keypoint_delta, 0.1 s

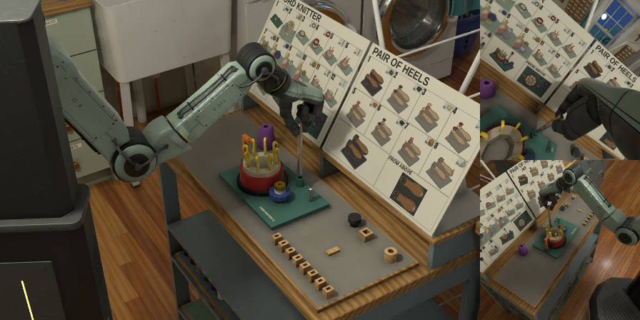R 100 1001 1602, 2 100 1, 86 -2 50, 0, tips 20 43 148, 22 68 150, 8 54 76, -13 51 68. Base. Camera 1202, -3 56 83, 100 5 0

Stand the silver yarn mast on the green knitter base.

R500501500t502513496i502486495m500499500r500500500 B500500500
